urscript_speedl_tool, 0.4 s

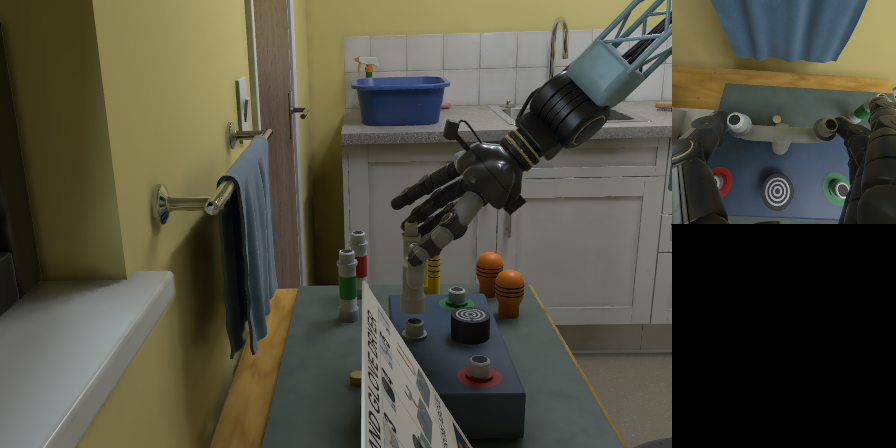R 110 328 1007, -76 65 2, 2 0 100, 122, tips 0 -75 176, 30 104 172, 0 70 179, -30 96 176. Camera 577, -1 29 96, 100 3 0

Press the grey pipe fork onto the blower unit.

speedl(in_tool([-0.009, 0.001, 0.000, 0.01, -0.02, 0.01]), a=5)
rq_move(76)
set_thumb([0.000, 0.000, 0.000])
set_index([0.000, 0.002, -0.004])
set_middle([0.000, 0.000, 0.000])
set_ring([0.000, 0.000, 0.000])
